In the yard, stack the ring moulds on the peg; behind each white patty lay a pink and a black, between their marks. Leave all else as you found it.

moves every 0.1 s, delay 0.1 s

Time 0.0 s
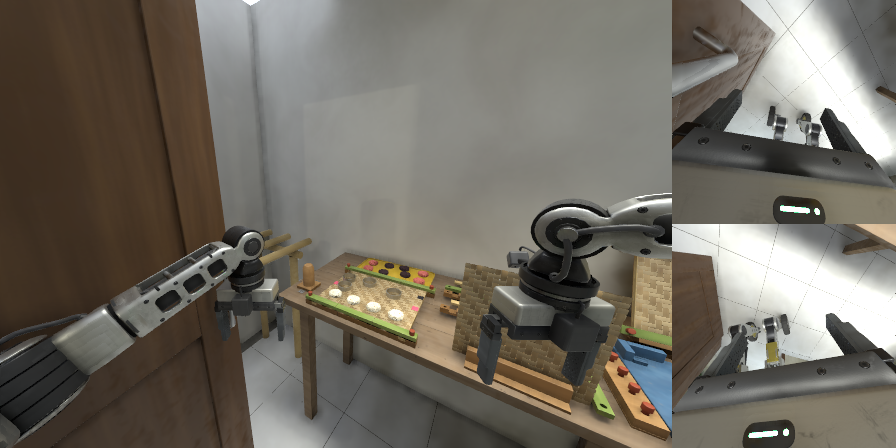C515 R566573314500600500600500501110e612503260 L454593353500600500600500500110e415559296 E501515

hold
R500491500 L506500500
R500478500 L515500499e506494504
R500464500 L527500498e510487507
R500453500 L536499498e517487509
R500454500 L542500498e526494510
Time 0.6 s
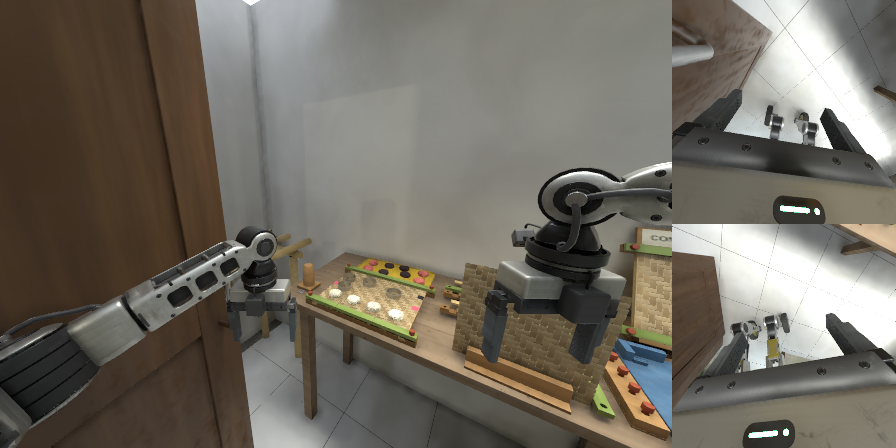C515 R566562314500600501600500501110e611501258 L463593353500600500600500500110e417556298 E501515

R500464500 L542500498e529497509
R500479500 L535500498
R500492500 L525500499
L515500499
hold
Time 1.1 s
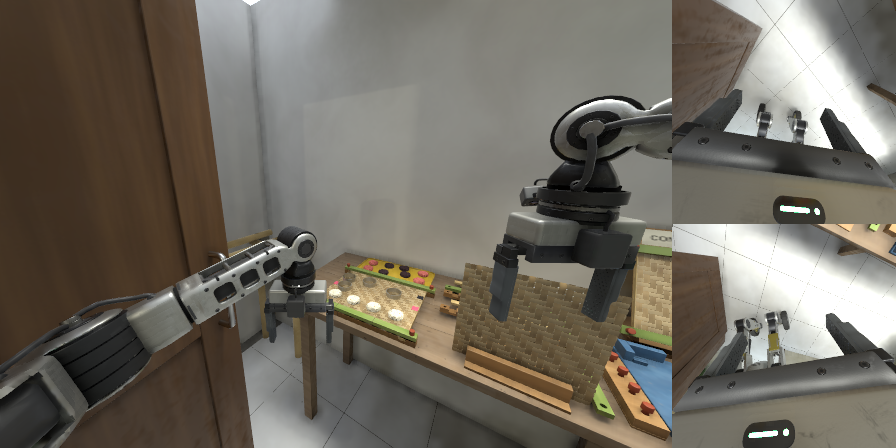C515 R566548314500600500600500501110e608496255 L481593352500600500600500501110e431554302 E501515

L501500500
hold
hold
B504500495
B513500481
B525499463
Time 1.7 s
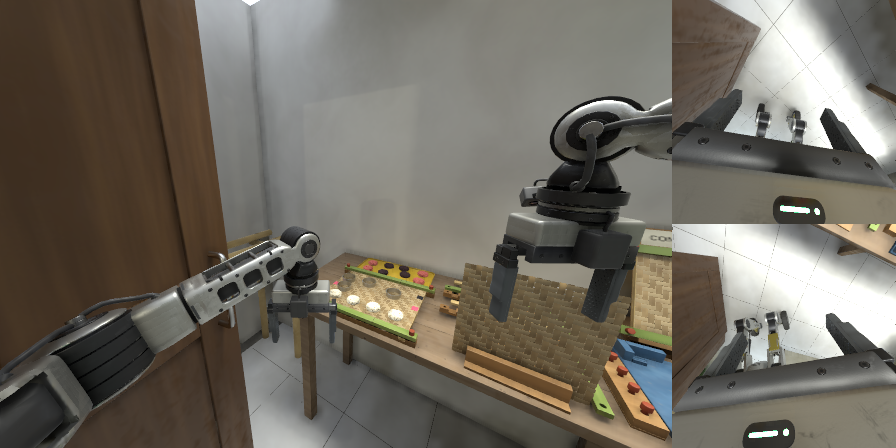C515 R566548314500600501600500501110e609496256 L482593352500600500600500500110e432554303 E501515

B536498448
R502501501 L502501501 B542498439
B543498437
B540498442
B532498453
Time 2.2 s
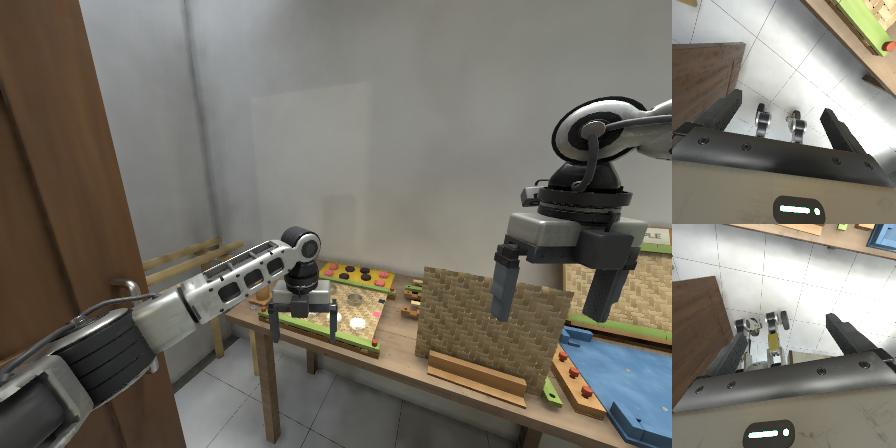C515 R567548314500600500600500501110e609496255 L482593352500600500600500500110e432554303 E501515

B522499468
L499499499 B510500485
R498499499 L498499499 B505500497
B510500499
B520500496
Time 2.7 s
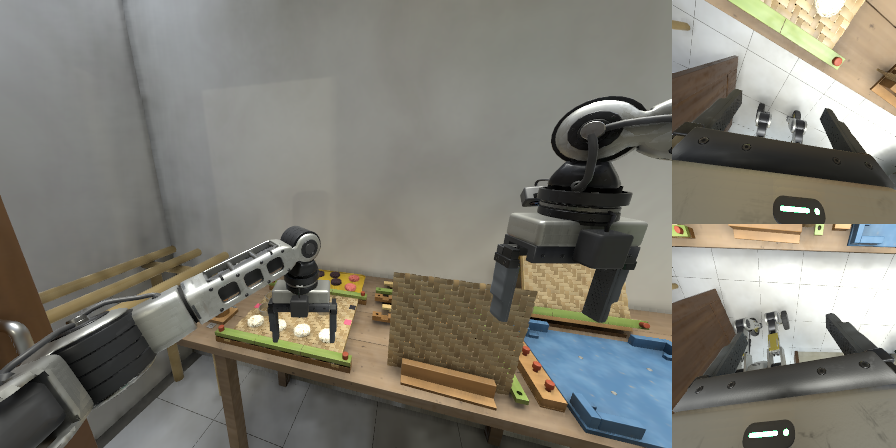C515 R566548314500600500600500501110e609496256 L482593352500600500600500500110e432554303 E501515

B531500493
B540499492
B548499490
B554500488
B559500487
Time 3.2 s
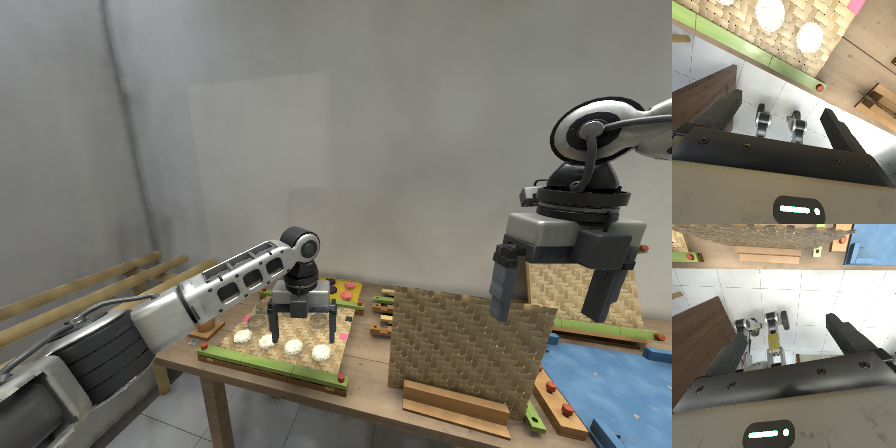C515 R566548314500600501600500501110e608496256 L482593352500600500600500500110e432554303 E501515

B563499486
B566499486
B568499485
B568499485
B567499485
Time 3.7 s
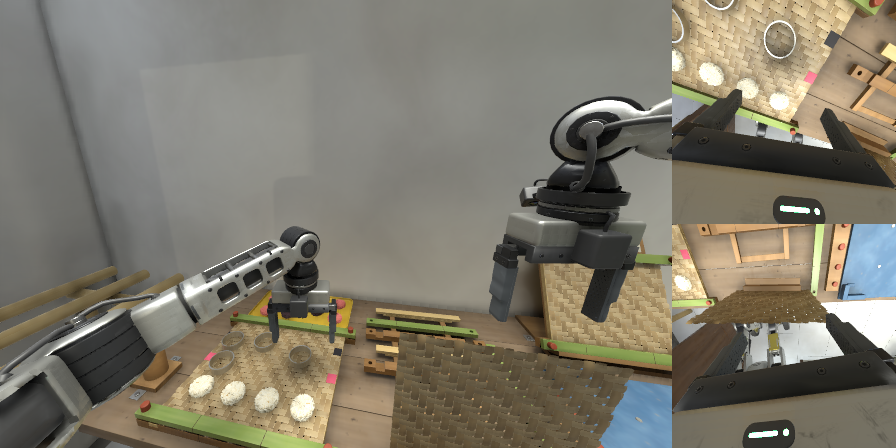C515 R566548314500600500600500501110e608496255 L482593352500600500600500500110e432554303 E501515

B565499486
B561499487
B556499488
B551500489
B544500490
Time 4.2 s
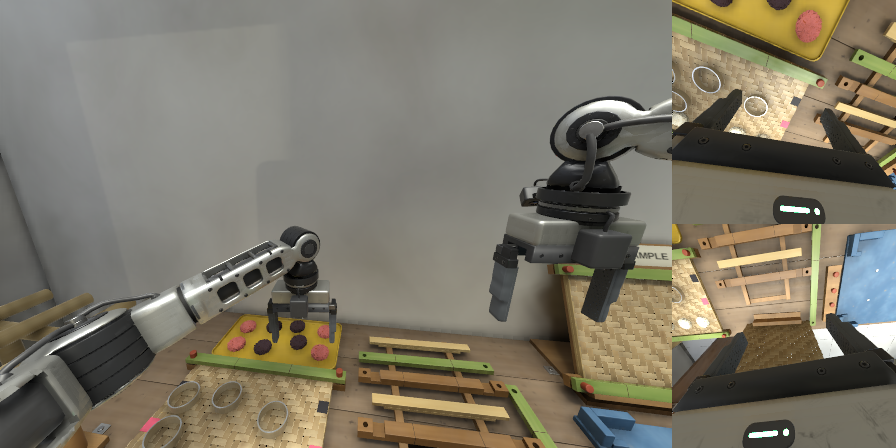C515 R566548314500600500600500501110e608496255 L482593352500600500600500500110e432554302 E501515

B536500492
B528500494
B519500496
B509500498
hold
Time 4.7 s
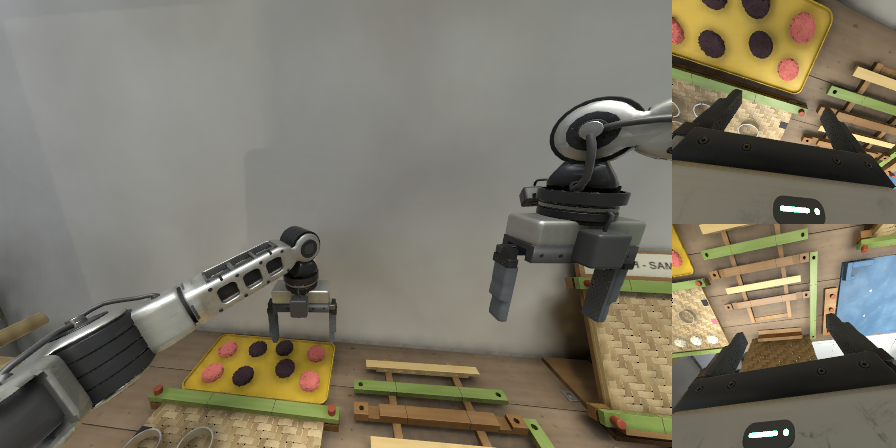C515 R566548314500600500600500501110e608496255 L482593352500600500600500500110e432554302 E501515

hold
hold
hold
hold
hold
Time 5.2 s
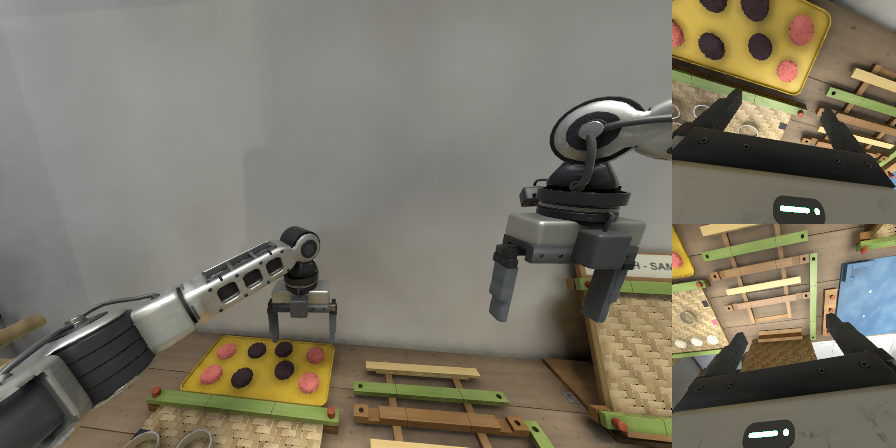C515 R566548314500600500600500501110e608496255 L482593352500600500600500500110e432554303 E501515

E509510
E532536
E562569
E587596
E597606
E587595
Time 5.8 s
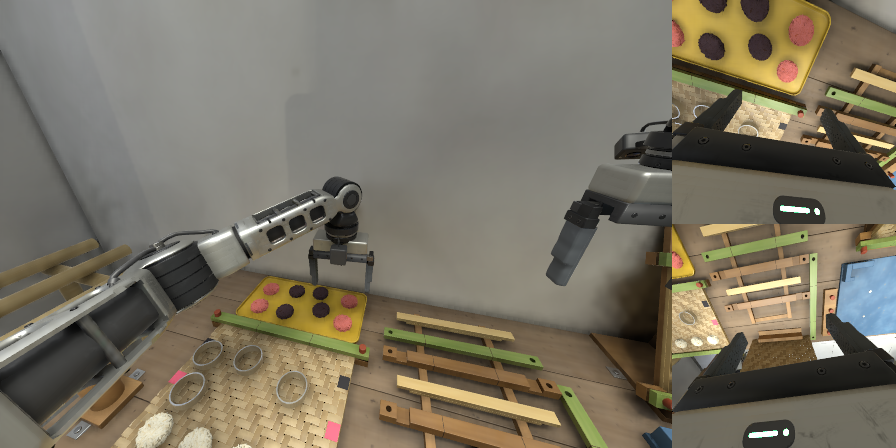C528 R583543299500600500598500479110e612491232 L508588354500600500598500479110e449549316 E513528

E561566
hold
hold
hold
hold
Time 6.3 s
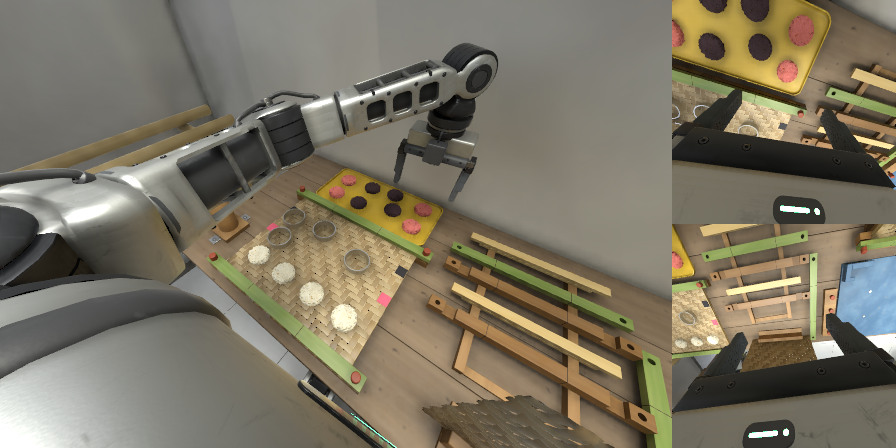C548 R601536271500600500586500449110e607484199 L548581347500600500586500449110e479542330 E531548

hold
hold
L493504494500501500460
L484509488500502500500e480506506
L475515482500504500500e470507508
L470518477500505500500e465510507
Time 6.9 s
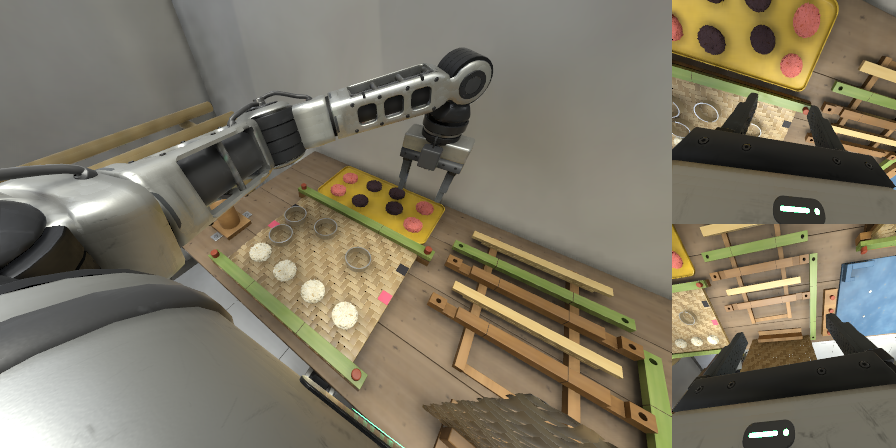C549 R601536271500600500586500449110e607484199 L544583344500600500585500447070e476543332 E531549

L467520474500505500500e464515504
L466521473499505500500e464514502
L466521474499506500500e466515499
L466520474499506501500e467512498
L467519474500505501500e468509497
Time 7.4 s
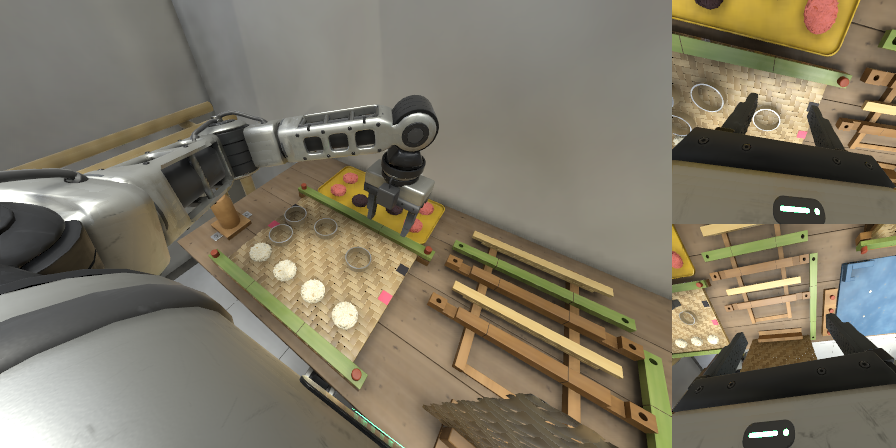C549 R601536271500600500586500449110e607484199 L526594329501600500579500438070e456551333 E531549

L469519476500504501500e470510495
L476515482499504500500
L484510488499503500500
L492505494
hold
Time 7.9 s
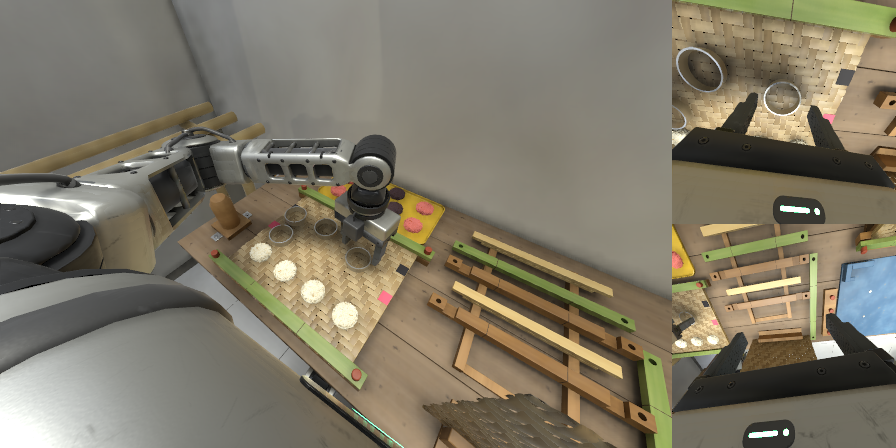C549 R601536271500600500586500449110e607484199 L513602319500600500574500433070e442555331 E531549

L500500500
hold
L500501500
L500508500
L500515500
L500517500
L500515500
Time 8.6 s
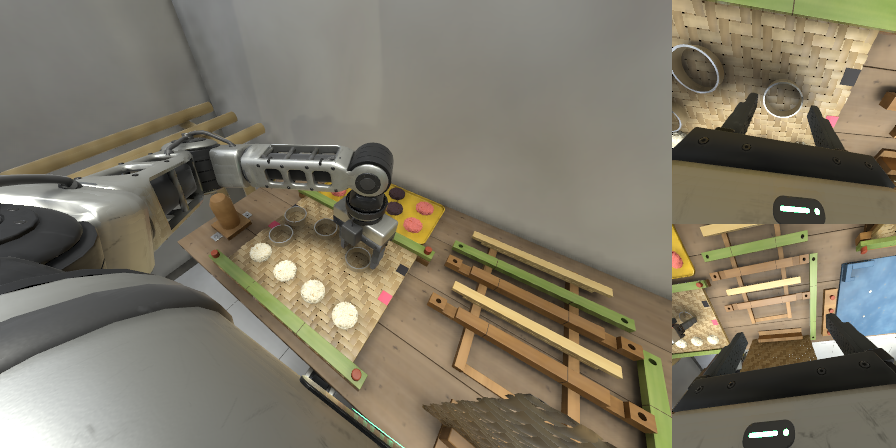C549 R601536271500600500586500449110e607484199 L512606319500600500574500433070e441557330 E531549

L500509500
hold
hold
L500500500500500500483
hold
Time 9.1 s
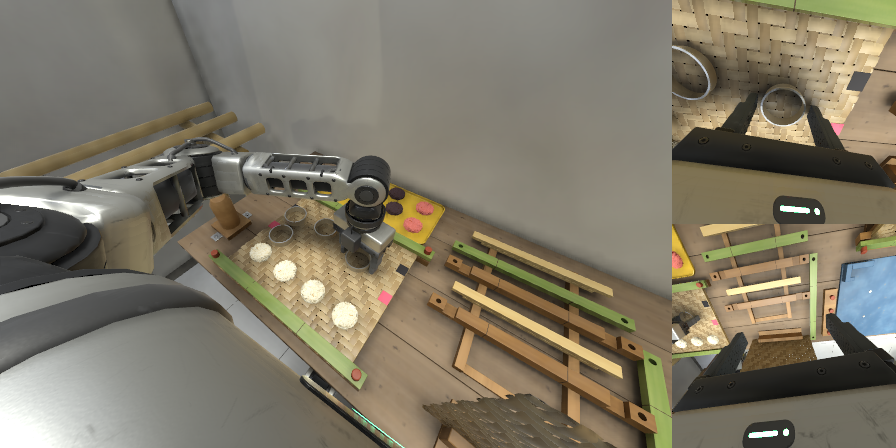C549 R601536271500600500586500449110e607484199 L512610319500600500574500433070e441558330 E531549

hold
hold
L500497500500500500494
L499487500
L496476501
L481472507
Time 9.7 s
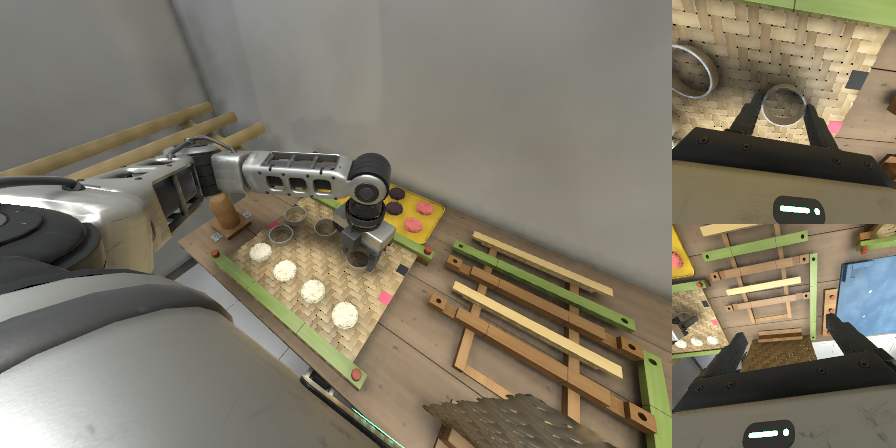C549 R601536271500600500586500449110e607484199 L512608319500600500574500433058e441557330 E531549

L465474514
L454481517
L450487519
L448490520
L448491520
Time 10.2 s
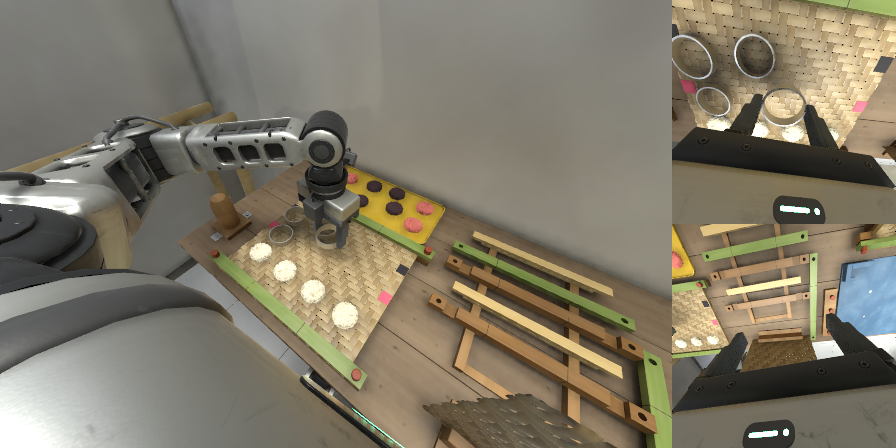C549 R601536271500600500586500449110e607484199 L493596326500600500574500433058e421548326 E531549

L448491519
L448490519
L448490520
L449490520
L448491520
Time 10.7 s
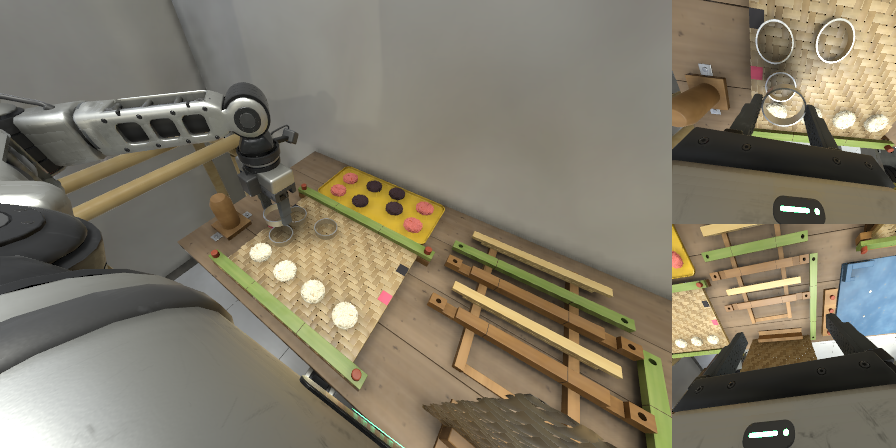C549 R601536271500600500586500449110e607484199 L464590337500600500574499433058e397535310 E531549

L448493520
L448495520e484487474
L451498519
L461499515
L473500510
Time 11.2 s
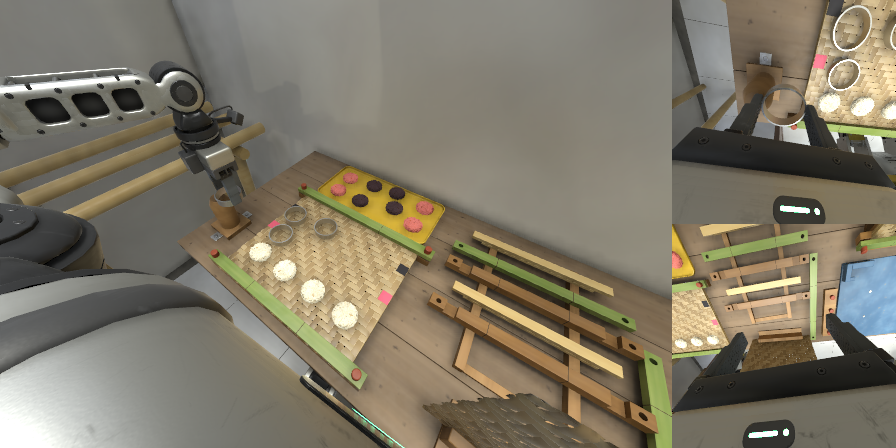C549 R601536271500600500586500449110e607484199 L436586347501600500574499433058e387526294 E531549

L487500505
hold
hold
hold
hold
L500512501
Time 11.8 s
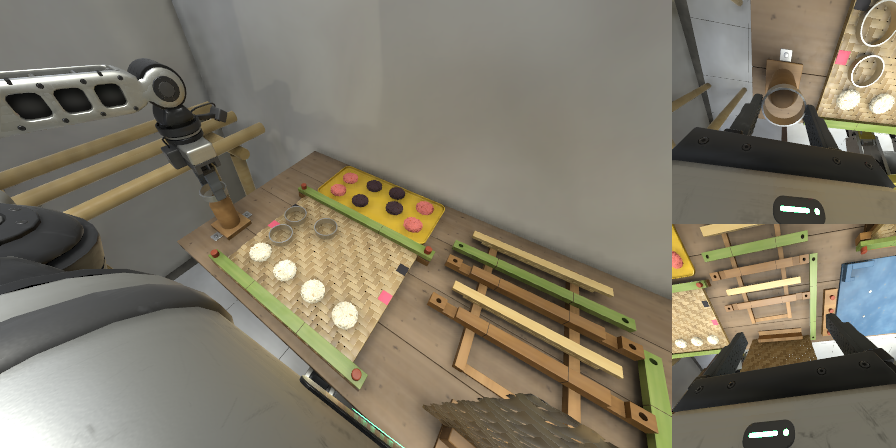C549 R601536271500600500586500449110e607484199 L429587350500600500574500433058e386524292 E531549

L500525502
L500536502
L500541501
L499538500
L500531500
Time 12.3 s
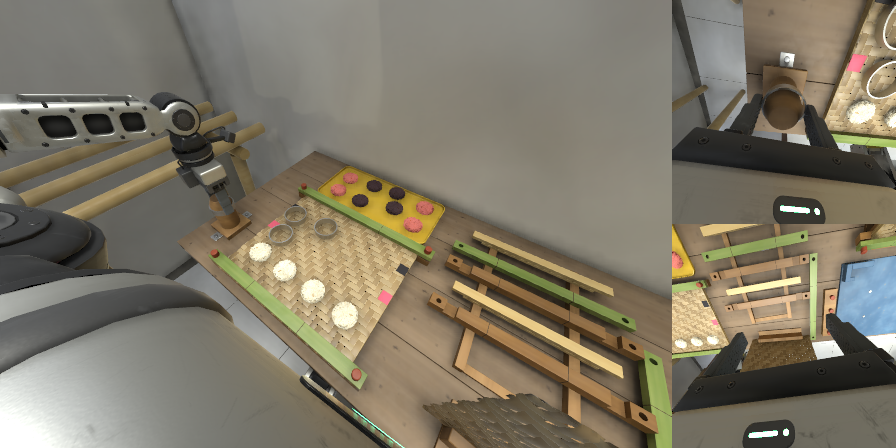C549 R601536271500600500586500449110e607484199 L429601350500600500574500433058e388526295 E531549

L500521500
L500513500500500500512
L500506500
hold
hold
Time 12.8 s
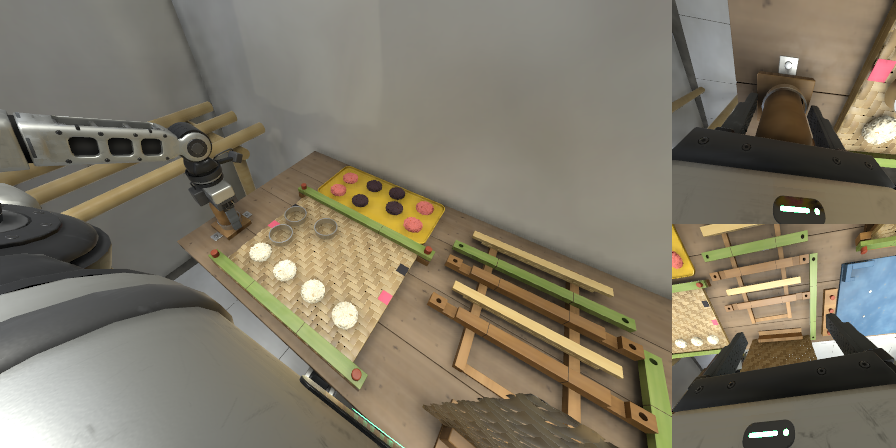C549 R601536271500600500586500449110e607484199 L429612350500600500574500433070e389528298 E531549

L500498500
L500488500
L500476500
L500462500
L502454500
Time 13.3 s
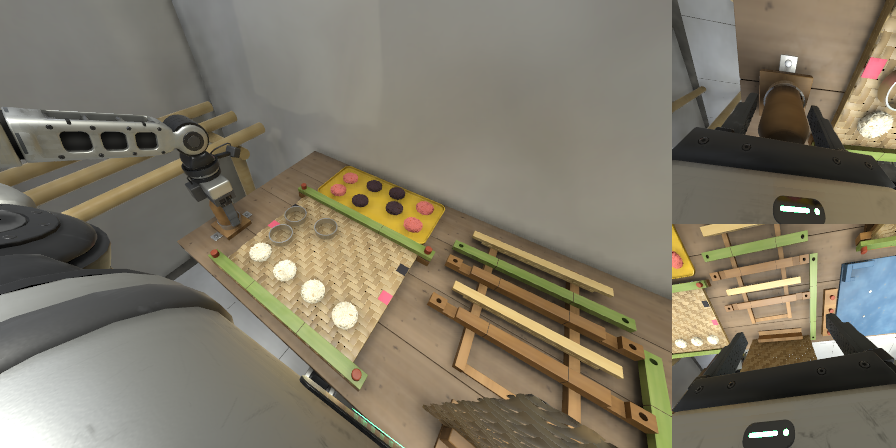C549 R601536271500600500586500449110e607484199 L429606350500600500574500433070e388527296 E531549

L509456499
L520465497500499500500
L535482495500498500500
L547498493500498500500
L552508492500498500500
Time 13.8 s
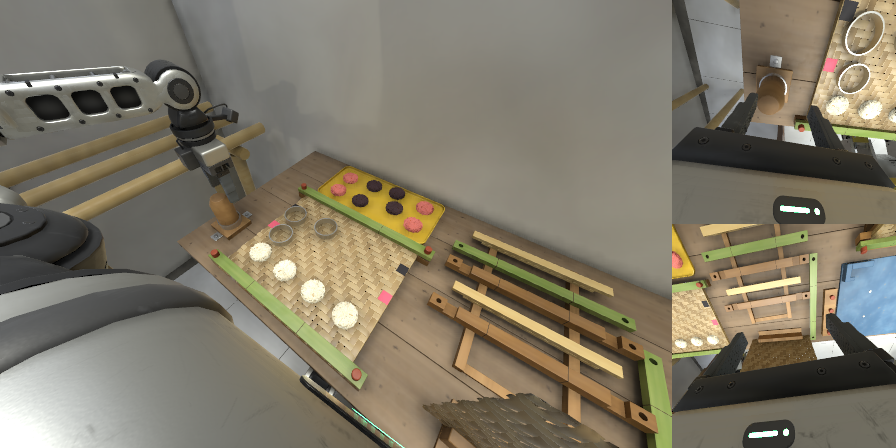C549 R601536271500600500586500449110e607484199 L438587349500600500575500434070e388527297 E531549

L551512493500498500500
L550514493500498500500
L550516492500498500500e530520531
L550517492500498500500
L550516493500497500500
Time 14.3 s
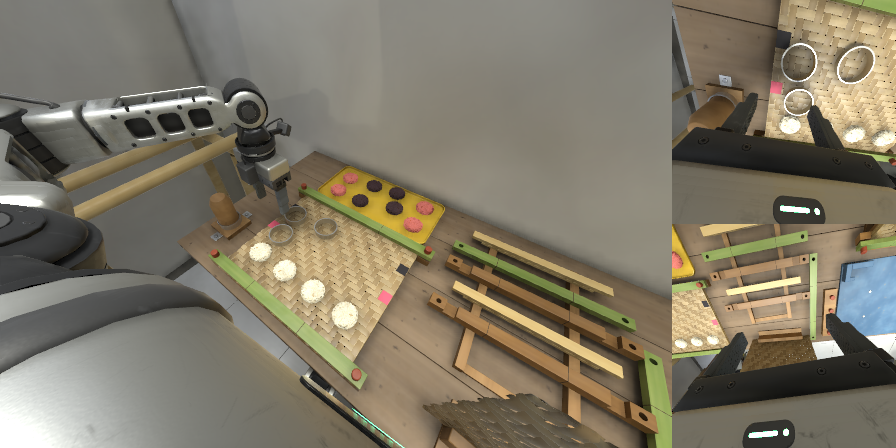C549 R601536271500600500586500449110e607484199 L466593345499600500578501437070e401538314 E531549

L548516493
L546515493500498499500
L536511495
L524508496
L511504498501499500500
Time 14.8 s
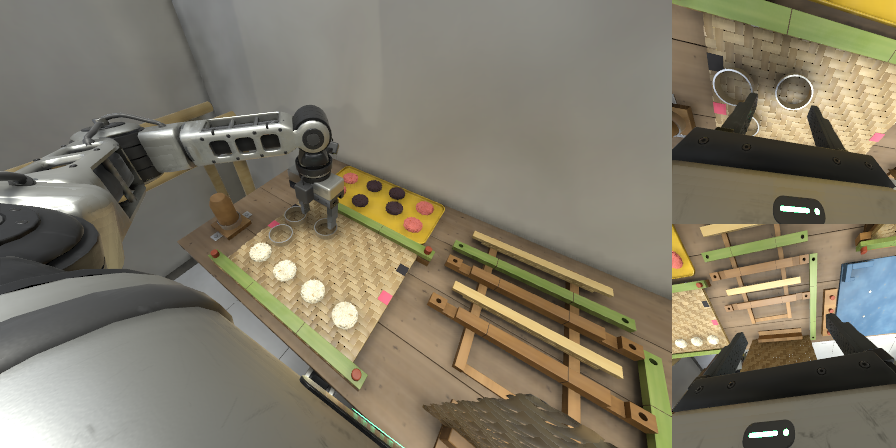C549 R601536271500600500586500449110e607484199 L490601342500600500580500440070e420549326 E531549

L503501499
hold
hold
hold
L500509501499501499500
L500518501
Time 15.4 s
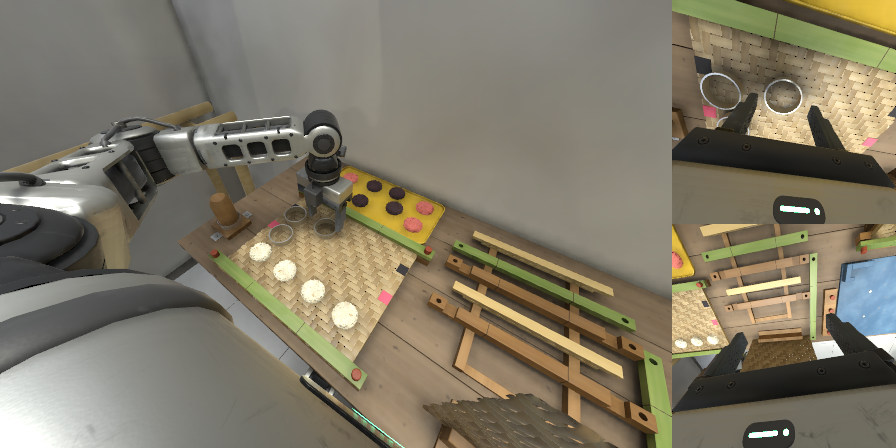C549 R601536271500600500586500449110e607484199 L493602341499600501581501441070e423550327 E531549

L499520501
L500516500
L500509500
hold
L500500500
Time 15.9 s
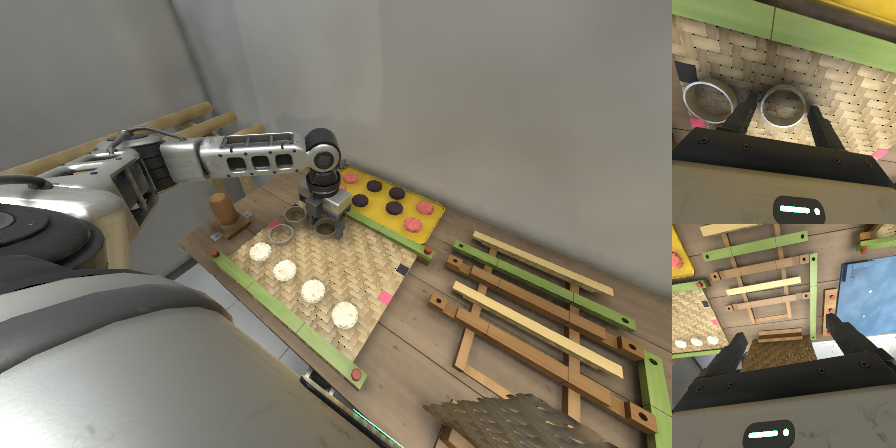C549 R601536271500600500586500449110e607484199 L493610342500600500580500440070e423553326 E531549

L500500500500500500482
hold
hold
hold
L500498500
L500489500
